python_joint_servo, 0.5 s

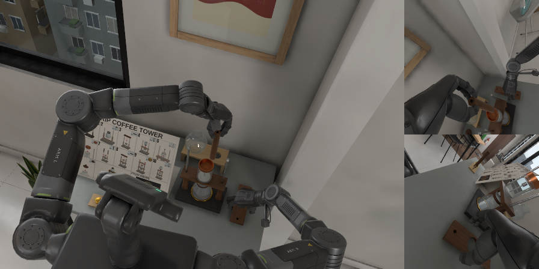R joints 66 58 -98 83 122 -39 -89, 453 -284 788, 17 -2 -99, 10 100 0, 72, tips 15 3 125, 24 90 125, 6 90 125, -10 40 66, -21 39 60. L joints 112 7 -88 81 92 -66 32, 473 -131 1196, -1 0 -100, -69 72 0, 13, tips 15 -32 124, 24 -60 125, 6 -60 125, -10 -43 55, -22 -42 51. Torso joints 340. Base. Camera -253 -151 2037, 64 6 -76, 20 -98 9
right.servo_j([1.156, 1.012, -1.712, 1.443, 2.134, -0.672, -1.546])
right.gripper.move(0.072)
right.move_thumb(0.015, 0.003, 0.125)
right.move_index(0.024, 0.090, 0.125)
right.move_middle(0.006, 0.090, 0.125)
right.move_ring(-0.010, 0.040, 0.066)
right.move_little(-0.021, 0.039, 0.060)
left.servo_j([1.961, 0.119, -1.528, 1.406, 1.602, -1.153, 0.565])
left.gripper.move(0.013)
left.move_thumb(0.015, -0.032, 0.124)
left.move_index(0.024, -0.060, 0.125)
left.move_middle(0.006, -0.060, 0.125)
left.move_ring(-0.010, -0.043, 0.055)
left.move_little(-0.022, -0.042, 0.051)
torso.move(0.340)
base.move(0.000, 0.000, 0.000)

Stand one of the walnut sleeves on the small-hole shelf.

right.servo_j([1.160, 1.012, -1.714, 1.448, 2.129, -0.670, -1.538])
right.move_thumb(0.015, 0.003, 0.124)
left.servo_j([1.918, -0.066, -1.534, 1.163, 1.576, -1.125, 0.503])
left.gripper.move(0.000)
left.move_thumb(0.016, -0.051, 0.117)
left.move_index(0.022, -0.050, 0.122)
left.move_middle(0.006, -0.050, 0.121)
left.move_ring(-0.010, -0.044, 0.055)
torso.move(0.339)
